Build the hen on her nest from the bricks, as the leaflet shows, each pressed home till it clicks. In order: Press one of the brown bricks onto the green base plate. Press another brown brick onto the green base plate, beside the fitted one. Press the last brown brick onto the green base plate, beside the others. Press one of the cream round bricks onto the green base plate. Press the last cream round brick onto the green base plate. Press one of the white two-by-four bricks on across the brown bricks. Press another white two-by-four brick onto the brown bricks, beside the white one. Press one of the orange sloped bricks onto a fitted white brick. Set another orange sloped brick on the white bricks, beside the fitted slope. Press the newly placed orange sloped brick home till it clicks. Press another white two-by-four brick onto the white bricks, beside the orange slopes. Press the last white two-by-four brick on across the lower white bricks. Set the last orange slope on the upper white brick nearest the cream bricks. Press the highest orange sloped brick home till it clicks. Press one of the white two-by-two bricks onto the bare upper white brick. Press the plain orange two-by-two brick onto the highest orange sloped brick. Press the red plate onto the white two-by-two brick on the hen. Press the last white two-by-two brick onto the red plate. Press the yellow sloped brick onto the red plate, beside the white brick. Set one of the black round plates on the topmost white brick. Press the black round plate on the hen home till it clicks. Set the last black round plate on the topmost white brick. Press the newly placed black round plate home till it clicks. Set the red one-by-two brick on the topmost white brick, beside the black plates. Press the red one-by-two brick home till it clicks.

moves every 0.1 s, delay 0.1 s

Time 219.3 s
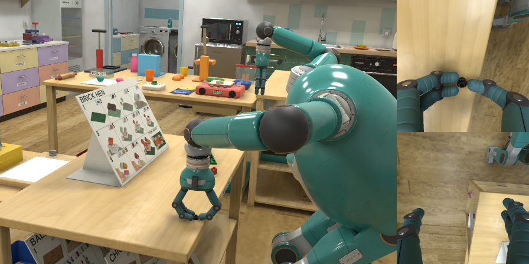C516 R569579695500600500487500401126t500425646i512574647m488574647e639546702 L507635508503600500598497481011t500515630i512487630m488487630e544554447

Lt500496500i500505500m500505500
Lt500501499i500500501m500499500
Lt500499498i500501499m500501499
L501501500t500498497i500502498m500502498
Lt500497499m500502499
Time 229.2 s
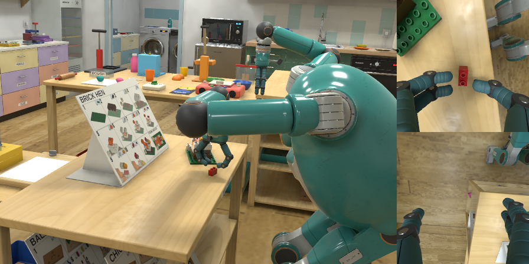C516 R569579695500600500487500401126t500425646i512574647m488574647e639546702 L521629587500600500584500445028t500523629i512477631m488478630e502569515

L500508501t500496499i500503499m500503499
L500504500t500501500i500501500m500501500
Lt500498499i500504499m500503499
Lt500500501i500502501m500501501
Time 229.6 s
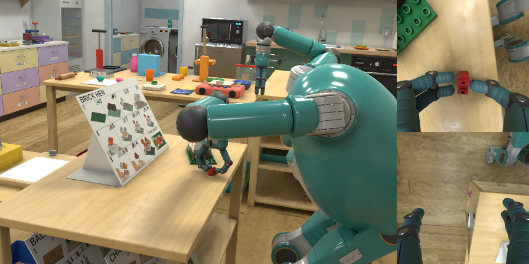C516 R569579695500600500487500401126t500425646i512574647m488574647e639546702 L521633587500600500583500445022t500520629i512480630m488481630e502572515

Lt500499500i500502500m500501500
Lt500498501i500503501m500502501
Lt500496500i500505500m500505500
Lt500496500i500505500
Lt500496500i500505500m500505500
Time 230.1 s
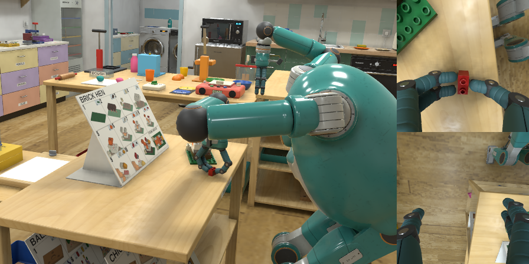C516 R569579695500600500487500401126t500425646i512574647m488574647e639546702 L521633587500600500583500445016t500518629i512484631m488484631e502572515

Lt500501500i500501500m500501500
Lt500498498i500503498m500502498
Lt500494496i500505496m500505497
Lt500492495i500507496m500506497
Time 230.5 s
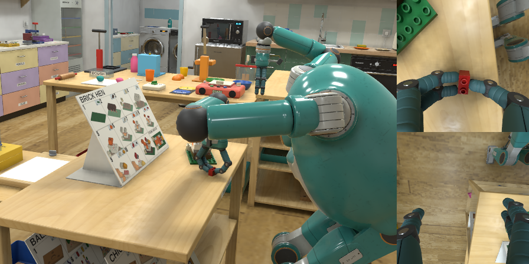C516 R569579695500600500487500401126t500425646i512574647m488574647e639546702 L521633587500600500583500445013t500517629i512487631m488486631e502572515

Li500506497
Lt500492496i500507497m500507497
hold
hold
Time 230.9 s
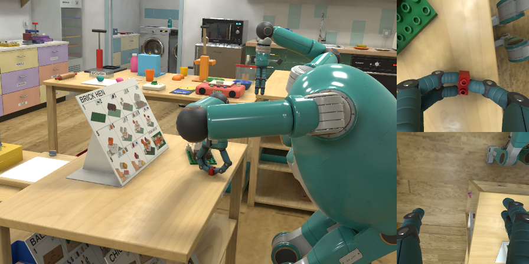C516 R569579695500600500487500401126t500425646i512574647m488574647e639546702 L521633587500600500583500445010t500515628i512488630m488487630e502572515

L500494501
L500487501500499500500
L500479500500495500500
L500471500500489500500
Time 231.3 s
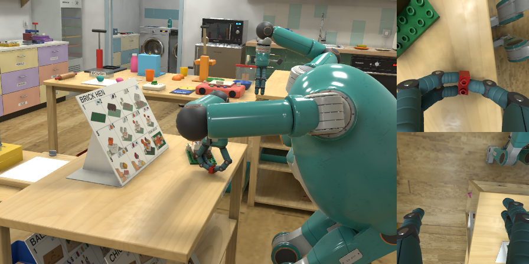C516 R569579695500600500487500401126t500425646i512574647m488574647e639546702 L521630587500600500584500445010t500515628i512488630m488487630e502570515

L500465502500479500500
L500462505500469500500
L499461509500462500500e500473511
L497464514500459500500
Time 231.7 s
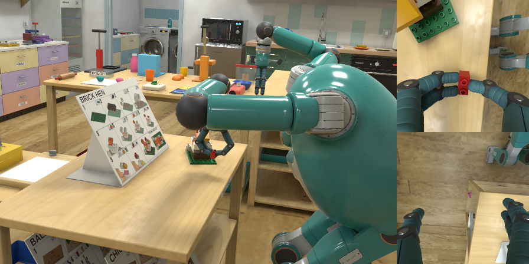C516 R569579695500600500487500401126t500425646i512574647m488574647e639546702 L520616588500600500596500473010t500515628i512488630m488487630e501563516

L495469521500458500500
L494474528500457500500
L493482534500458500500
L492488537499457501500
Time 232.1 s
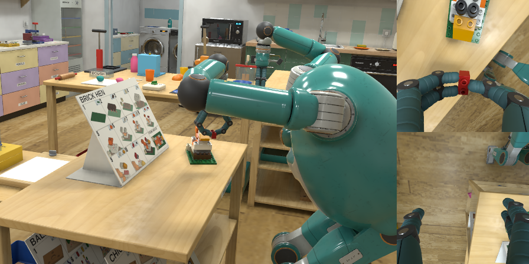C516 R569579695500600500487500401126t500425646i512574647m488574647e639546702 L518602597500600500594500534010t500515628i512488630m488487630e502553525

L491494537499457501500
L491497536500457501500
L492500532500457501500
L494501527500458501500
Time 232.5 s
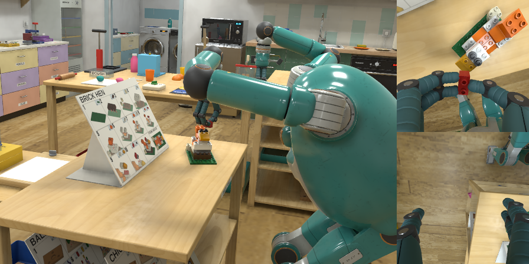C516 R569579695500600500487500401126t500425646i512574647m488574647e639546702 L514599613500600498554502584010t500515628i512488630m488487630e505549540

L495503522500461501500
L496505517500465501500
L498506510501475500500
L499506505501485500500
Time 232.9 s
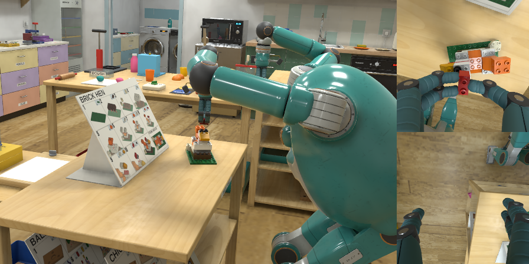C516 R569579695500600500487500401126t500425646i512574647m488574647e639546702 L512600623500600496499504600010t500515628i512488630m488487630e509548550

L499504501500493500500
L500502500
hold
hold
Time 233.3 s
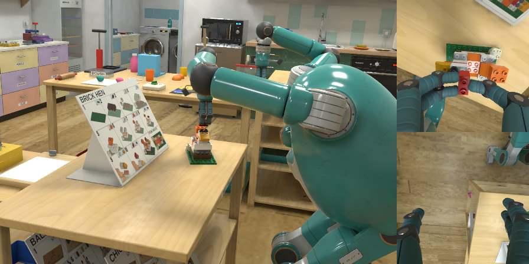C516 R569579695500600500487500401126t500425646i512574647m488574647e639546702 L511602624501600497485503599010t500515628i512488630m488487630e509549551

L499504499503500501500
L498508498504500502500
L499507498503500501500
L500505499
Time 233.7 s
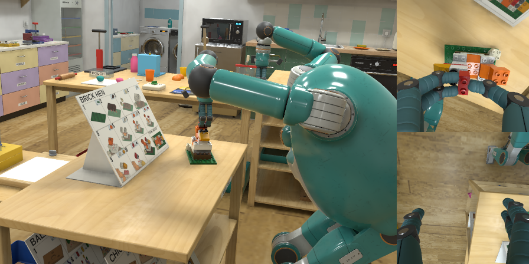C516 R569579695500600500487500401126t500425646i512574647m488574647e639546702 L511604623499600501485499599010t500515628i512488630m488487630e508550549

L501504500
L502503500
L502502500
L502503500
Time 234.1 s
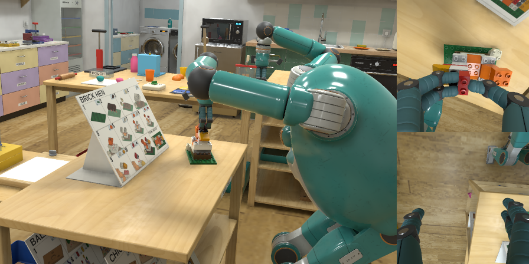C516 R569579695500600500487500401126t500425646i512574647m488574647e639546702 L511605623499600501485499599010t500515628i512488630m488487630e507551548

hold
hold
L501500500
L501498500
hold
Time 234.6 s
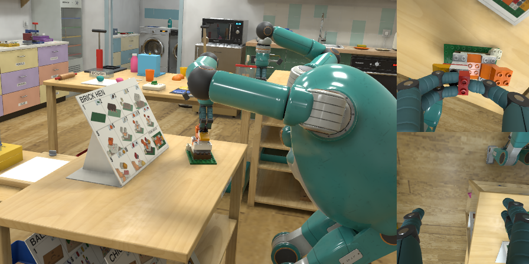C516 R569579695500600500487500401126t500425646i512574647m488574647e639546702 L512605623499600501485499599010t500515628i512488630m488487629e507551548

L500499499
L499500499
L499501500
hold
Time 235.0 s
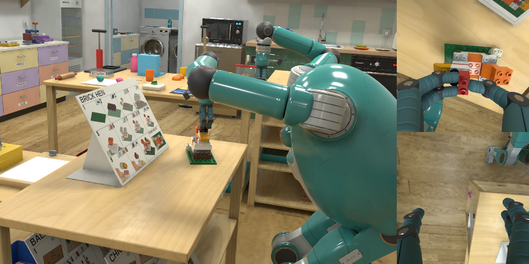C516 R569579695500600500487500401126t500425646i512574647m488574647e639546702 L512605623499600501485499599010t500515628i512488630m488487630e507551548

L500502500
hold
L500501500
hold
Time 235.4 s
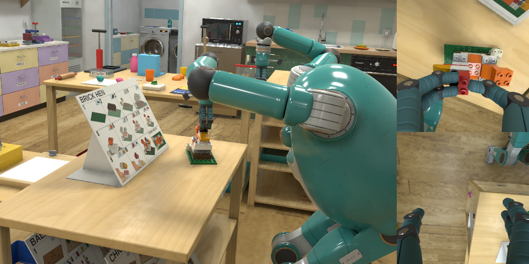C516 R569579695500600500487500401126t500425646i512574647m488574647e639546702 L512605623499600501485499599010t500515628i512488630m488487630e507551548

hold
L500500500
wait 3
L501501501
hold
L500501501
hold
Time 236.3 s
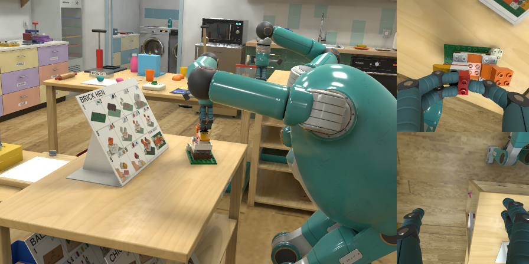C516 R569579695500600500487500401126t500425646i512574647m488574647e639546702 L512605623499600501485499599010t500515628i512488630m488487630e507551548

hold
L500502500
Lt500494497i500505498m500505498
L500500500t500498499i500502499m500502499
L500499500t500501500i500499500m500499500
L500498500t500502500i500498500m500498500
L500497500t500503500i500497500m500497500
Lt500504500i500496500m500496500
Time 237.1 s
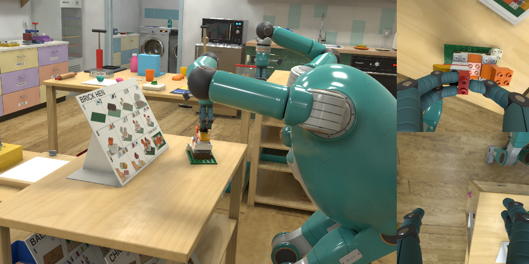C516 R569579695500600500487500401126t500425646i512574647m488574647e639546702 L512605623499600501485499599014t500517629i512486630m488486630e507551548

Lt500504500i500495500m500495500
hold
Li500497500
Lt500500501
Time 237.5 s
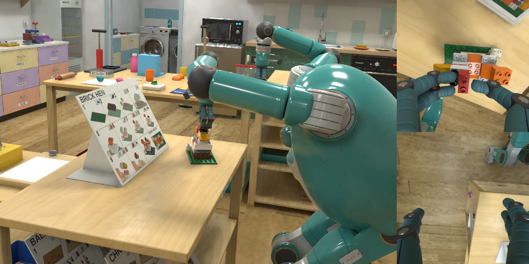C516 R569579695500600500487500401126t500425646i512574647m488574647e639546702 L512605623499600501485499599022t500521629i512482630m488481630e507551548

L500496500
L500493500
L500491500
L500492500500501500500
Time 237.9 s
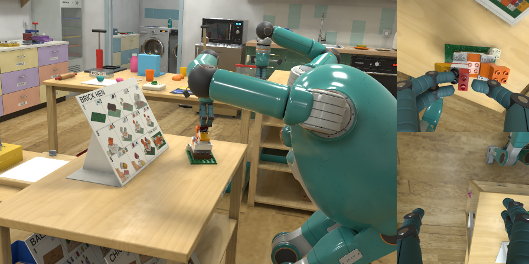C516 R569579695500600500487500401126t500425646i512574647m488574647e639546702 L512603623499600501485499599024t500521630i512480630m488480630e508550548

L499494500500506500500
L498497500499512500500
L496499500499522500500
L496500500500531500500
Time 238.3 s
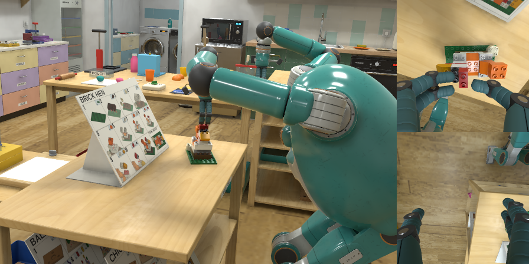C516 R569579695500600500487500401126t500425646i512574647m488574647e639546702 L511600623499600501498499600024t500521630i512480630m488480630e508549548

L495501500500536500500
L495500500500537500500
L495500500500538500500
L495500499500538500500
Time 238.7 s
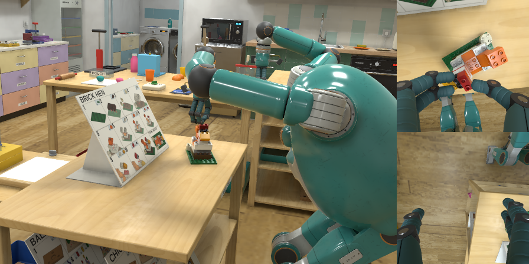C516 R569579695500600500487500401126t500425646i512574647m488574647e639546702 L509600623500600501549499587024t500521630i512480630m488480630e508550548

L496501499499538501500
L497500500499538501500
L498500500500537500500
L497500500500534500500
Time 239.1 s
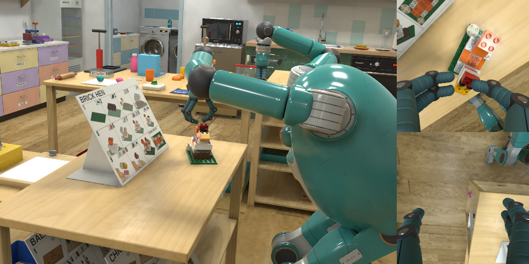C516 R569579695500600500487500401126t500425646i512574647m488574647e639546702 L507600623500600500588500547024t500521630i512480630m488480630e508551549

L497500500500526500500
L499501500500517500500
L500504500500509500500
L501508500
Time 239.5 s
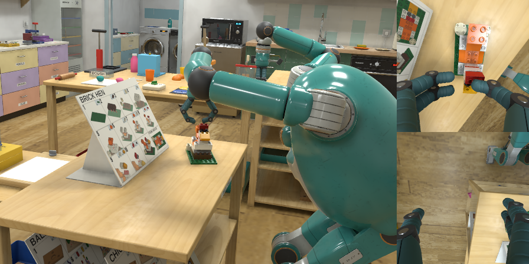C516 R569579695500600500487500401126t500425646i512574647m488574647e639546702 L507601623500600500599500514024t500521630i512480630m488480630e508551549

L503511500
L504513500
L503511500t500502502
Lt500504504
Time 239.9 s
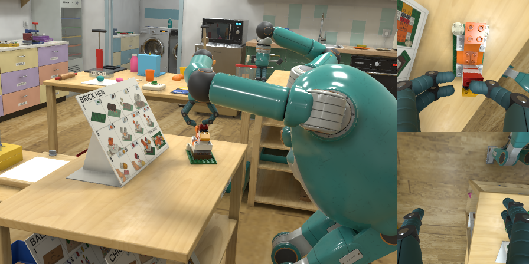C516 R569579695500600500487500401126t500425646i512574647m488574647e639546702 L508603623500600501599500513020t500518625i512480630m488480630e507553549

Lt500506506
Lt500507507
L500507499t500508507
L498504499t500509508
L497500499t500509508
L497498500t500509508
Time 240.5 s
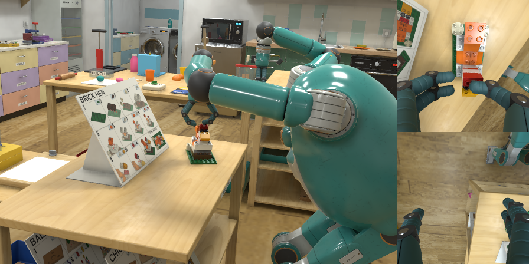C516 R569579695500600500487500401126t500425646i512574647m488574647e639546702 L507603623501600501599499513021t500519627i512480630m488480630e507553549

L498496500499498501500
L499493500500492501500
L499488500500484500500t500507501i500496500m500496500
L499479500500472500500t500509498i500489500m500489500
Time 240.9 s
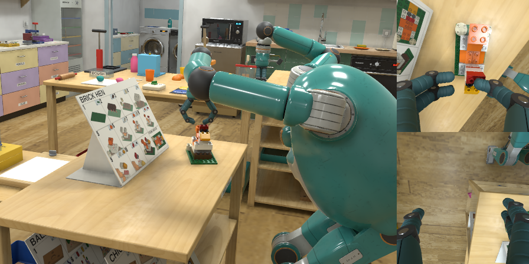C516 R569579695500600500487500401126t500425646i512574647m488574647e639546702 L506601623500600500598500518029t500527634i512480630m488480630e508551549

L499472501500462500500t500505496
L498467501500458500500
L496466501500457500500t500499498
L496468502500456500500t500499499
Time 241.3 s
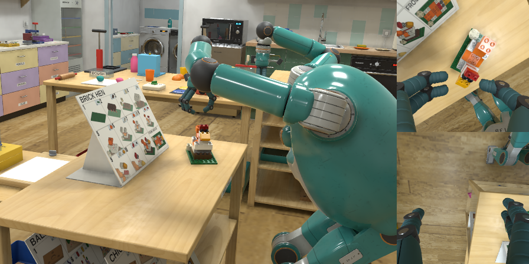C516 R569579695500600500487500401126t500425646i512574647m488574647e639546702 L506590623500600500577500563046t500533631i512470631m488470630e509545550

L496473502500456500500
L495478502500457500500
L495483501500459500500
L495489501500467500500
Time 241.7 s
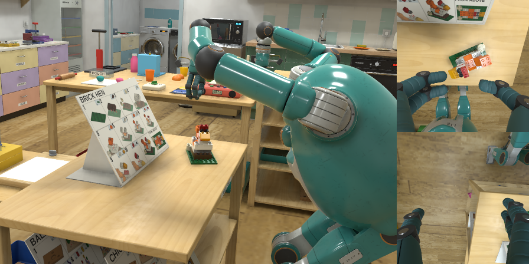C516 R569579695500600500487500401126t500425646i512574647m488574647e639546702 L503578624500600500523500597046t500532630i512469631m488469630e512537552

L496493501500478500500
L497498501500489500500
hold
hold
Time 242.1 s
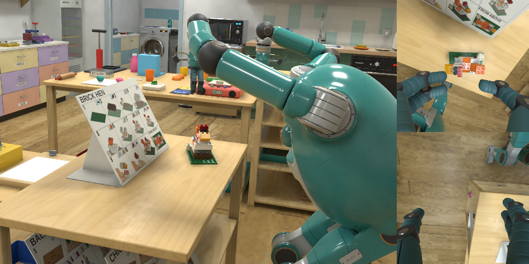C516 R569579695500600500487500401126t500425646i512574647m488574647e639546702 L502574624500600500487500599046t500532630i512469631m488469630e514534553

hold
hold
hold
hold
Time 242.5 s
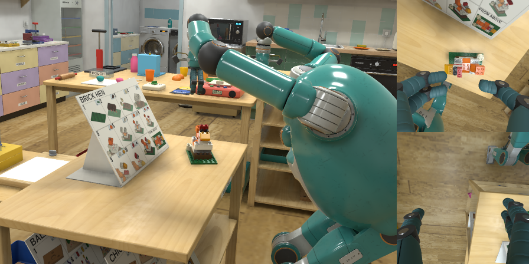C516 R569579695500600500487500401126t500425646i512574647m488574647e639546702 L502574624500600500487500599046t500532630i512469631m488469630e514534553

hold
hold
hold
hold
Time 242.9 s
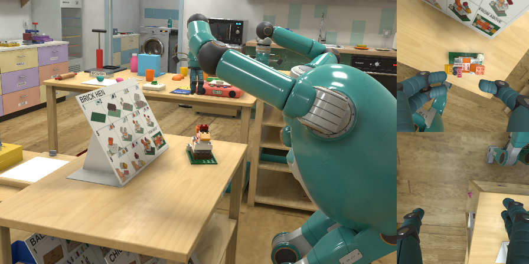C516 R569579695500600500487500401126t500425646i512574647m488574647e639546702 L502574624500600500487500599046t500532630i512469631m488469630e514534553

done
